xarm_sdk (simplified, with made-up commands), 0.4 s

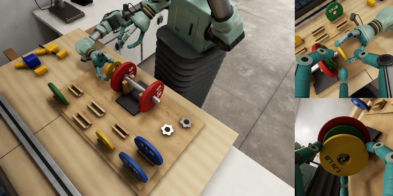R 504 -36 104, -26 97 0, 0 -1 -100, 93, tips 0 -55 146, 47 28 146, -46 28 146. L 420 -49 224, 75 -6 -65, 6 -98 16, 46, tips 0 31 146, 27 -16 146, -27 -16 146. Base. Camera 720 585 738, -33 -49 -81, -83 55 1
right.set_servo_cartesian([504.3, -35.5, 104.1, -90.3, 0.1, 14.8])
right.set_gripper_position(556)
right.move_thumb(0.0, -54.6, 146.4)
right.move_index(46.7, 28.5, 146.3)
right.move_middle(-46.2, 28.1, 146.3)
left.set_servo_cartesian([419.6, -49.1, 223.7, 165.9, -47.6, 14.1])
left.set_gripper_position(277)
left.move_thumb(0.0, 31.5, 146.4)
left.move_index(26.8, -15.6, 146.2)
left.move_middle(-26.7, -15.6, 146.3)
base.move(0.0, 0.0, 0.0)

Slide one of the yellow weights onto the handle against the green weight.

right.set_servo_cartesian([504.3, -38.5, 104.9, -90.2, 0.1, 14.7])
right.set_gripper_position(469)
right.move_thumb(0.0, -26.1, 141.8)
right.move_index(8.5, 5.2, 135.6)
right.move_middle(-7.2, 5.1, 135.4)
left.set_servo_cartesian([420.1, -52.2, 223.6, 166.1, -47.7, 14.0])
left.set_gripper_position(280)
left.move_index(27.5, -15.9, 146.6)
left.move_middle(-26.8, -15.6, 146.2)
base.move(0.0, 0.1, 0.0)
